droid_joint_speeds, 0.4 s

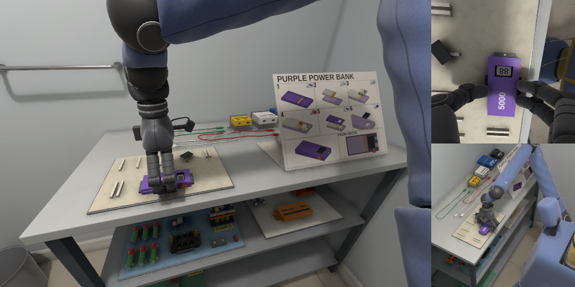R joints 140 21 -104 126 -65 40 18, 503 21 26, 0 0 -100, -100 0 0, 49, tips 0 -37 160, 15 34 160, -15 34 160. Torso joints 289. Base. Head -14 28. Camera 142 -25 313, 86 -21 -47, -24 -97 0

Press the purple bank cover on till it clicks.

[0.01, 0.01, 0.01, -0.01, -0.01, 0.02, -0.01, 0.64, 0.000, -0.003, 0.006, 0.000, 0.007, 0.015, 0.000, 0.007, 0.015, 0.000, 0.000, 0.000, 0.000, 0.00, 0.00]
